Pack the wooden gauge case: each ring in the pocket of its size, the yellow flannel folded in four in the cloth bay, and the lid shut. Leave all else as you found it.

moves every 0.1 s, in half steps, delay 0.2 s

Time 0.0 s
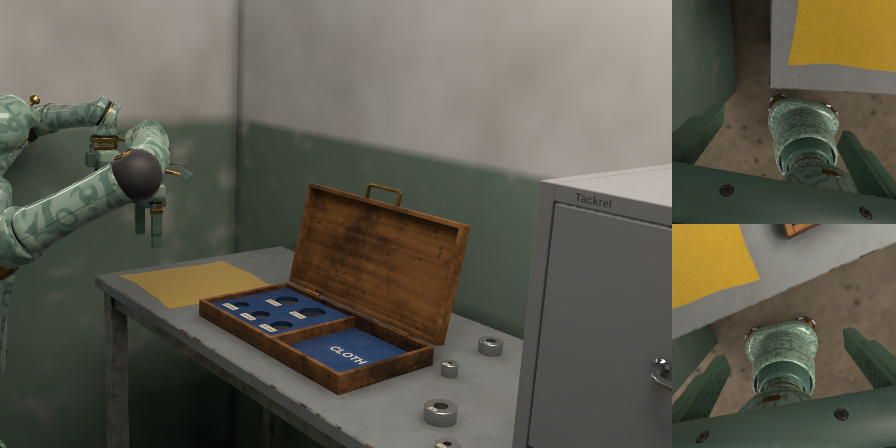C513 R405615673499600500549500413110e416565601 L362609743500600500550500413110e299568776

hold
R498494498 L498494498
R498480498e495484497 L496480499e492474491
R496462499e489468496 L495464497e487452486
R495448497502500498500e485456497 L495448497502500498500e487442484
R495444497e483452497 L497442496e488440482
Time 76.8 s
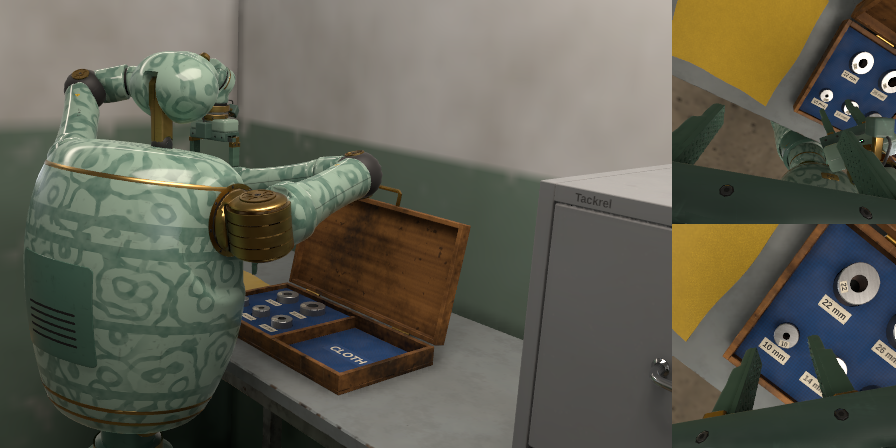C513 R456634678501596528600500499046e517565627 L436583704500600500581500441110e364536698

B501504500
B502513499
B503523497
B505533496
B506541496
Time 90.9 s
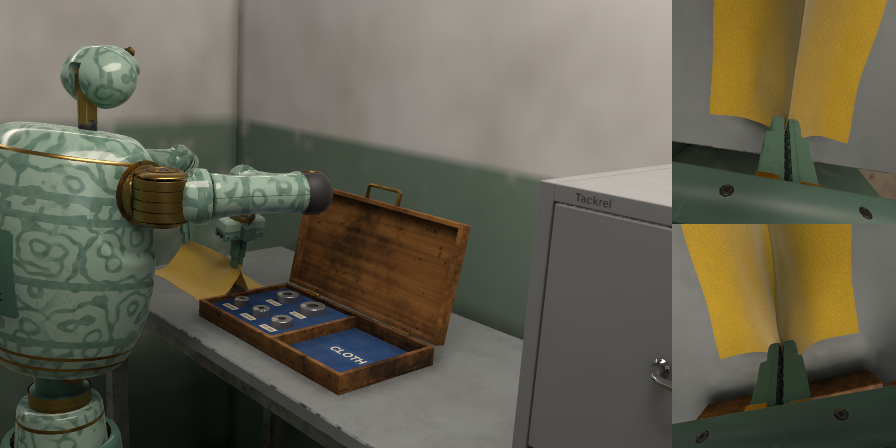C513 R449640718489598514580500560002e494579649 L411640769511598486420500440002e333586763

R551426543502498500500 L546426536500498500500
R542438537502498500500 L538438529500498500500
R524462520 L521464516500498500500
R503488504 L500490502
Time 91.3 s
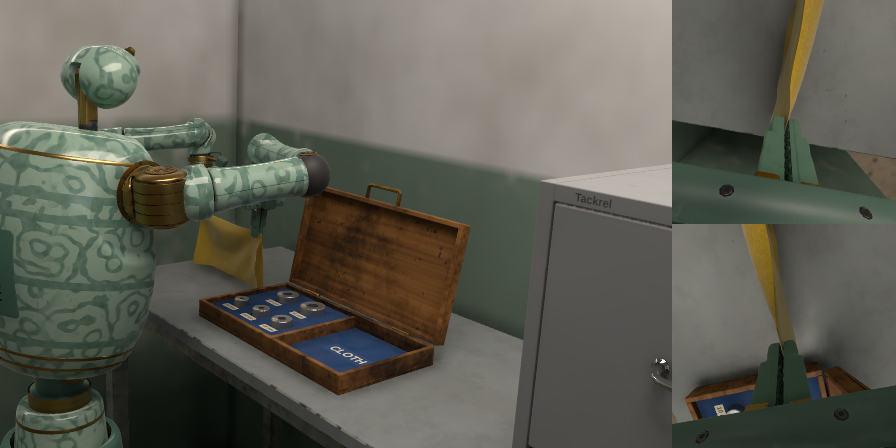C513 R461622728489598514578500562002e492569652 L422622778511598486422500438002e348575762

R479518486 L479518484502498500500
R461542469 L461542469
R452556460500498500500 L450556461
R449560457 L447558457
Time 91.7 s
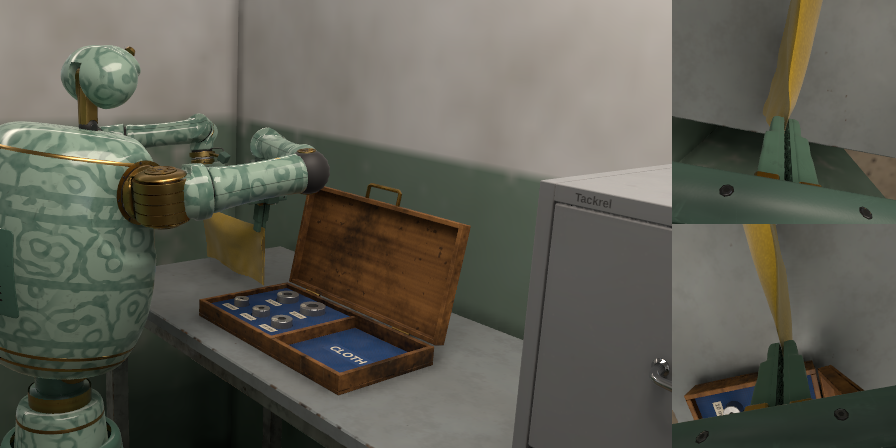C513 R459623727489598514578500562002e492569652 L420623776511599487422500437002e346575762

R447560457 L449558457
R449556459 L450556461
R452554462 L452554462
R452554462 L452554460
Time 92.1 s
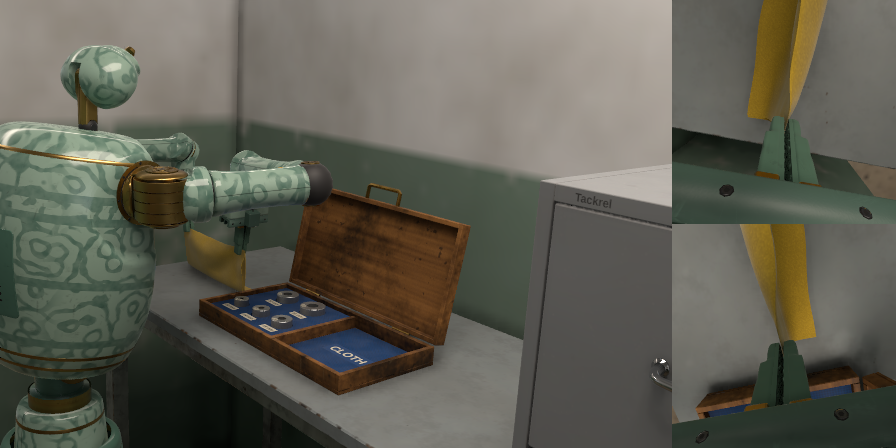C513 R448636718489598514578499563002e494575649 L409636767511599487422500437002e333582764

R452554460 L452554460
R452554460 L452554460
R452554460 L452554462
R454552462 L454552462
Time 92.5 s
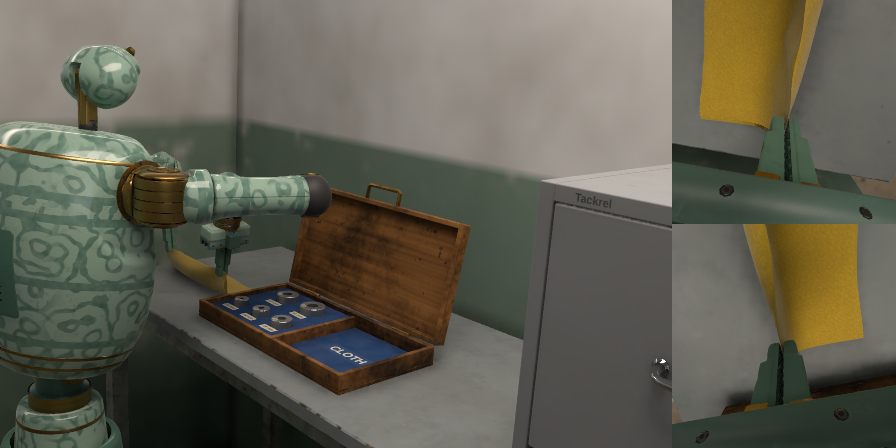C513 R438647710490598514578499563002e494581649 L398647759511599487422500437002e322588762

R461544469 L461542469
R471532475 L471532477
R485516487 L485516487
L495504495
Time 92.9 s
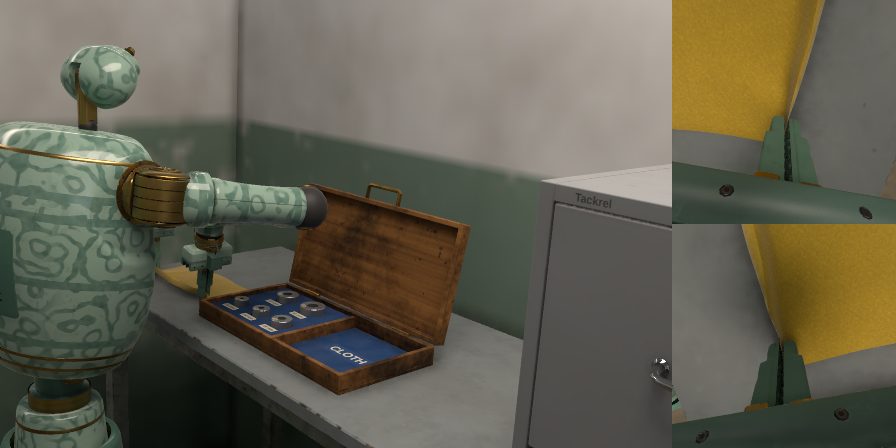C513 R429658703490598514578499563002e492588651 L389658752511599487422500437003e313592760

R500500498
L500500500498500500500
hold
hold
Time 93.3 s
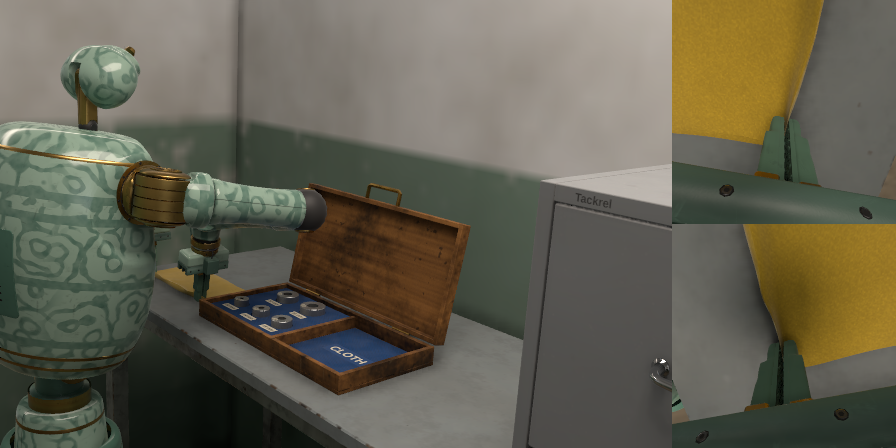C513 R428659701489598514578499563002e491589651 L388659751511599487422500437003e311593759

R500500500498500500527 L500500498500500500527
hold
R498500500500500500500
hold
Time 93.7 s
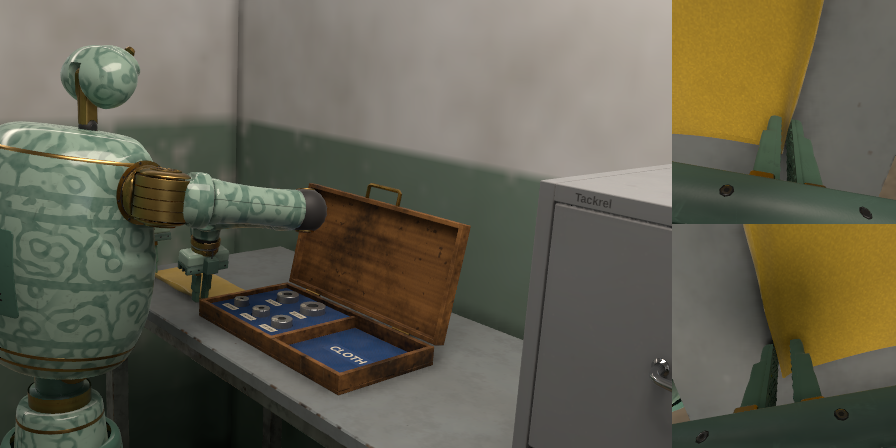C513 R428659701489599513578500563029e491589651 L388659751511598486422500437030e311593759

R500496498 L500496500
R500478500 L500478500
R498458502 L502460500
R491448508500506500500 L510448498502504500500e510470508
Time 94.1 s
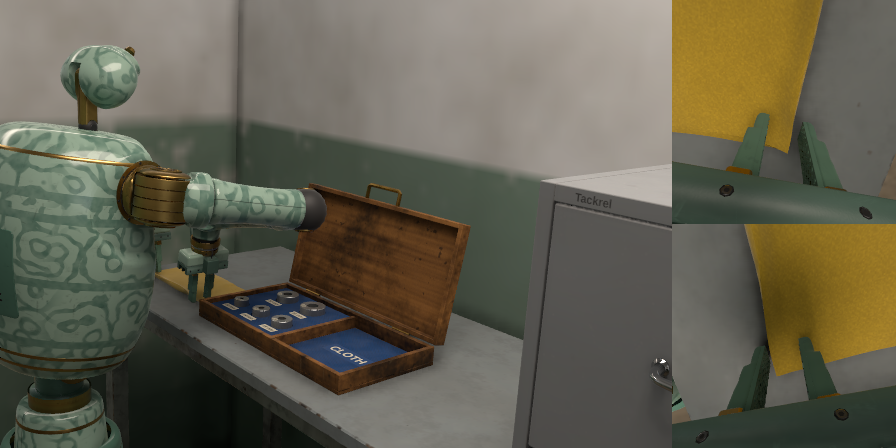C513 R428657702489599514578500563029e491588651 L388657751511598486422499437029e311592759

R487448515502512500500 L522446496504512499500
R487462519502522500500 L530460496506522501500
R487478519502532502500 L536476495508530500500
R486488521504536501500 L540488495510534500500
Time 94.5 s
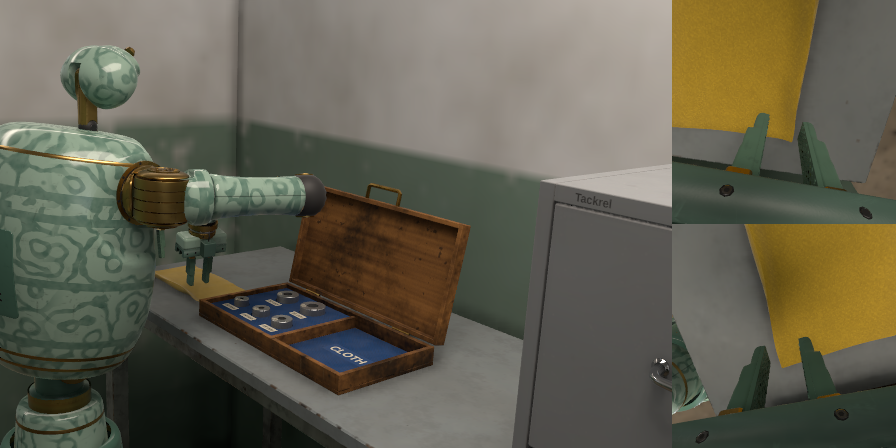C513 R426648704491598515582499558029e491582654 L391648751511599487419501442029e313588761

R482490524504538501500 L546492493510536500500
R481492526504538499500 L548494493510536500500
R481492526504536499500 L548494495512536500500
R481494526504536501500 L548494495512536500500
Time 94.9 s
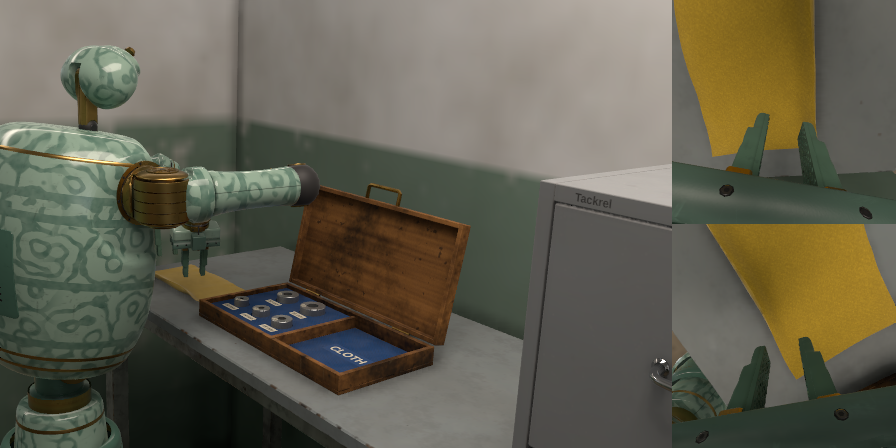C513 R422645710496598520595498530029e485576661 L402645749507599493405504468029e327587763

R481494526504538501500 L548494493510536500500
R483494528504538501500 L548494493510536500500
R481494526502536500500 L548494495510536500500
R481494526502536500500 L550492495510536500500
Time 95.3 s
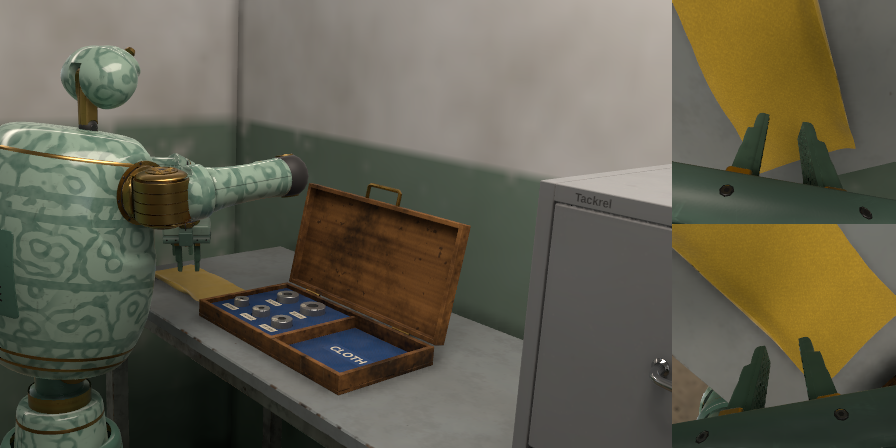C513 R419644715501597523600497506029e481574666 L411645748505600498400505492029e336588763

R481494526504538501500 L549492493510536498500
R482494526504538501500 L549494493512534498500
R482494526504536499500 L548496495512534500500
R482496524504536499500 L544498496510536500500
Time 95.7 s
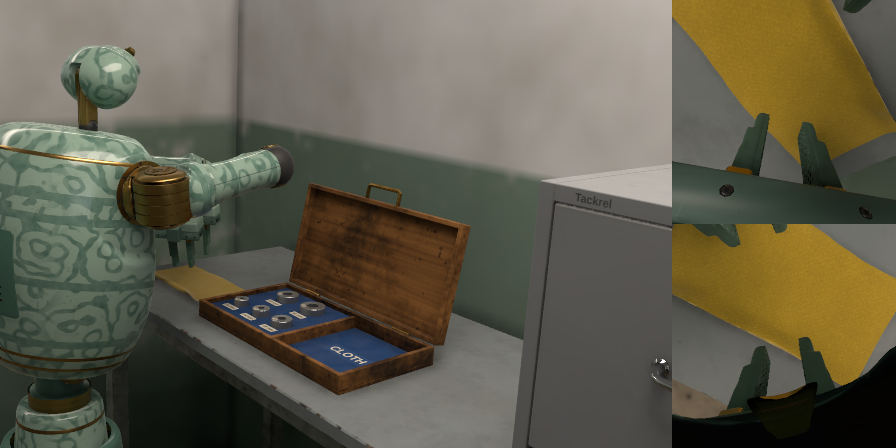C513 R415643721508597524597498478029e473570672 L422643747506600504402505519029e347588762

R484498521504536501506 L538502495510536500517
R487502517504536501500 L528512497510534498500
R488510512504536499514 L518522497508530499515
R492516510504536499500 L510524498506522499500
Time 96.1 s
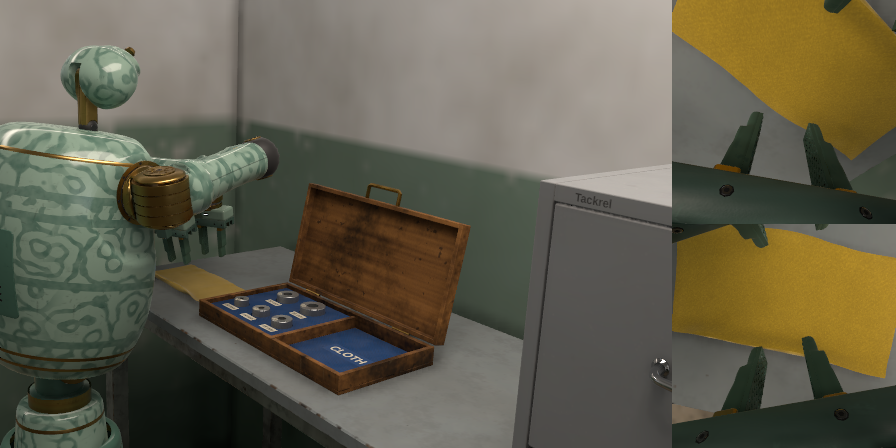C513 R411643726515596523586499449035e462567678 L431644746508599510412502548046e357590759

R495518507504534501506 L504518501506516499500
R498518502502526502500 L500510500
R500514500502516500500 L500502498502502500500
R500508498502508500500
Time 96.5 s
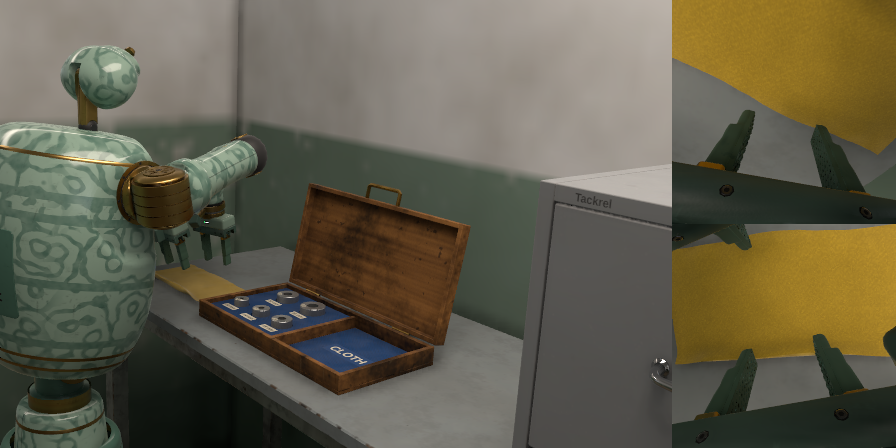C513 R410647728520596521572500431056e457566681 L433648746510599513419500559056e358594758

hold
hold
R500510498 L500512500
R500524498498500500500 L498526500
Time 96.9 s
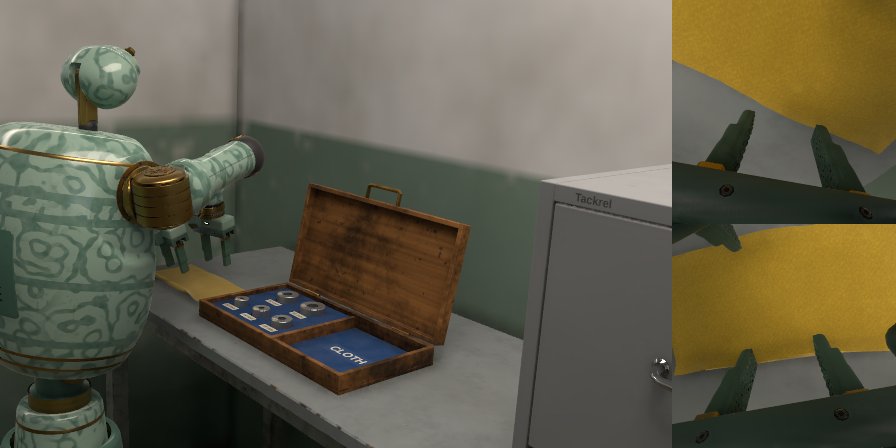C513 R410648728522595521568500427056e456567681 L433648746510599513419500559056e358594758

R500536500 L500536498
R500540500 L500538498
R500536498 L500536498
R500528498 L500528498
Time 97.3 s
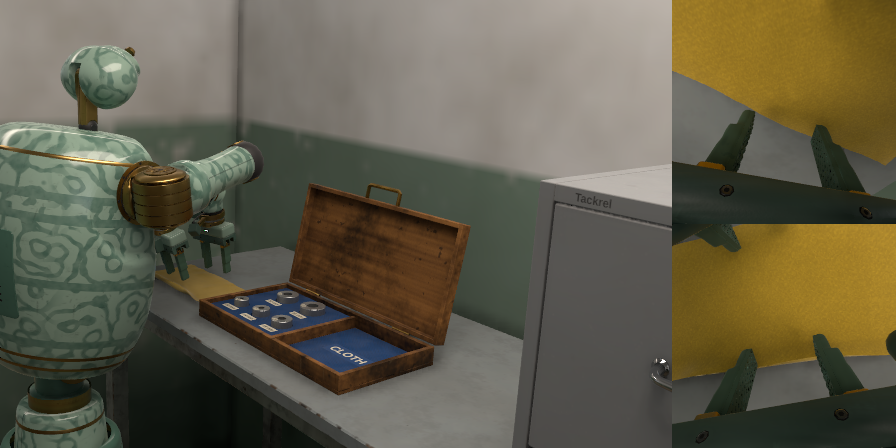C513 R410654728522596520568500427056e455570682 L433654746509599513419500559056e358597757

R500514498 L500514498
hold
hold
hold
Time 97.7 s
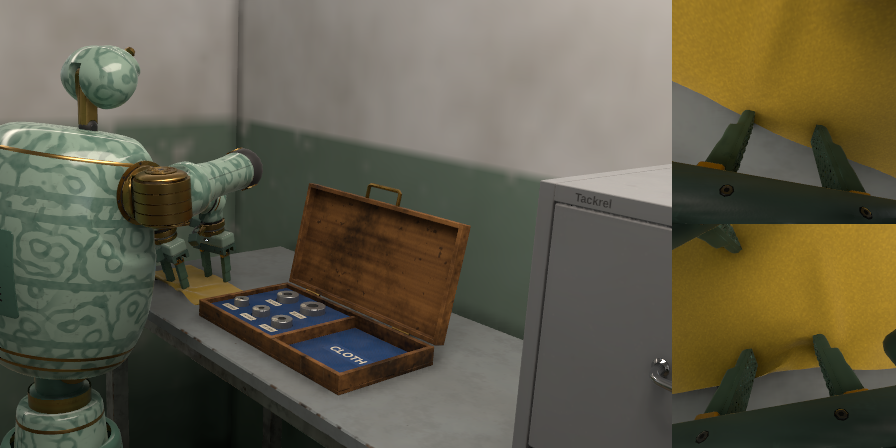C513 R410659728522596520568500427056e455574682 L433659746510599513419500559056e358601756

R498502498
L500502500
R500504500 L500506500
L500508500
R500502500 L500508500
R500504500
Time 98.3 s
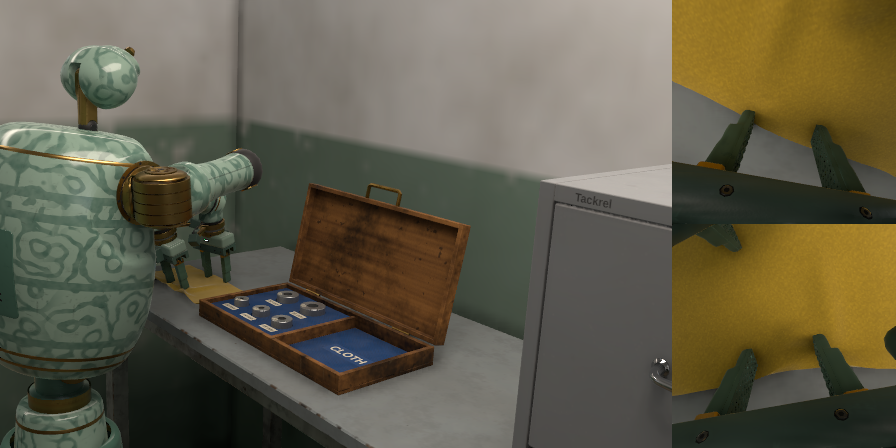C513 R410659728522596520568500427055e455575682 L433660746510599513419500559056e358601756

R502506500500500500490 L500508500500500500490
R502504500500500500490 L500508500500500500490
R500504500500500500490 L498508500500500500490
R500506502500500500490 L498508500500500500490
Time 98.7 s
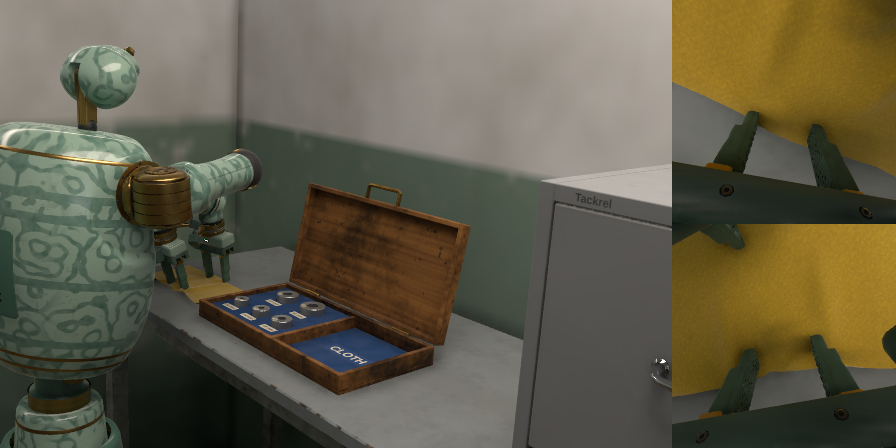C513 R410659727522596520568500427046e455575682 L433660746510599513419500559046e358601756

R500506502498500500490 L498508502500500500490
R500506500498500500490 L500508502500500500490
R500504500500500500490 L500508502500500502490
R500506498500500500490 L500508500500500502490
